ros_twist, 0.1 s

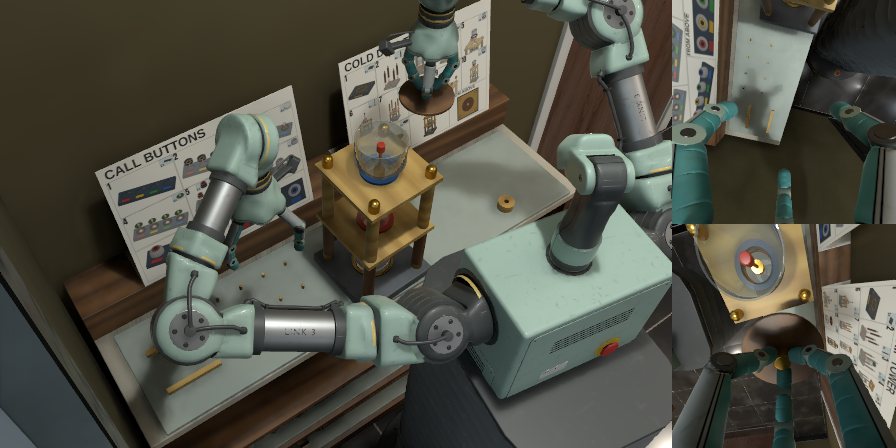R 450 10 470, 0 -1 -100, 84 -54 0, 14, tips 0 -16 144, 12 7 144, -13 8 144. L 321 393 372, 0 0 -100, -57 -82 0, 114, tips 0 65 146, 57 -33 147, -57 -32 147. Base. Camera -392 571 1345, 56 -25 -79, -41 -91 0

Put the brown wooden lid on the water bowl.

right_twist: {linear: {x: -0.087, y: 0.227, z: 0.076}, angular: {x: 0.00, y: 0.00, z: 0.00}}
right_gripper: {position: 0.015}
right_thumb: {thumb_x: 0.000, thumb_y: 0.000, thumb_z: 0.000}
right_index: {index_x: 0.000, index_y: 0.000, index_z: 0.000}
right_middle: {middle_x: 0.000, middle_y: 0.000, middle_z: 0.000}
left_twist: {linear: {x: -0.001, y: 0.003, z: 0.000}, angular: {x: 0.00, y: 0.00, z: 0.00}}
left_gripper: {position: 0.115}
left_thumb: {thumb_x: 0.000, thumb_y: 0.000, thumb_z: 0.000}
left_index: {index_x: 0.000, index_y: 0.000, index_z: 0.000}
left_middle: {middle_x: 0.000, middle_y: 0.000, middle_z: 0.000}
cmd_vel: {linear: {x: 0.000, y: 0.000}, angular: {z: 0.00}}
